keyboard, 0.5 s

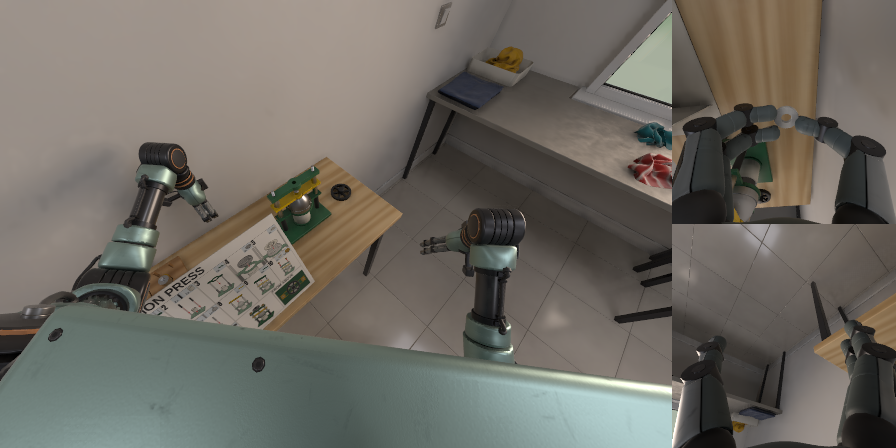R 329 579 277, 15 96 26, -98 12 13, 126, tips 0 -75 146, 12 74 147, -12 74 147. L -415 605 424, -1 100 2, -59 -2 81, 16, tips 0 20 130, 12 -15 131, -12 -11 130. Base. Camera 773, 0 85 53, 100 0 0

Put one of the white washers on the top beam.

L> d73 r46 w71 x15
